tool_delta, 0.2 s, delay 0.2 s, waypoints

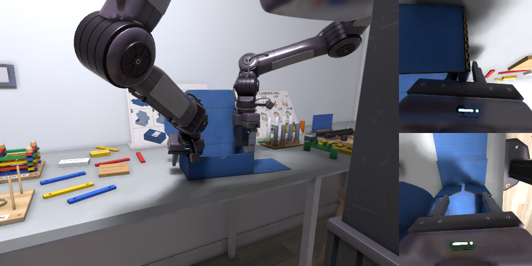R 162 220 829, 1 100 -1, 31 -1 -95, 80. L -65 272 802, -24 80 56, -96 -10 -26, 31. Base. Camera 302, 0 21 98, 100 -1 0

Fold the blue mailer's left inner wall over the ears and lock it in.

R501502483498499500502 L506498512498497500500 B500500500
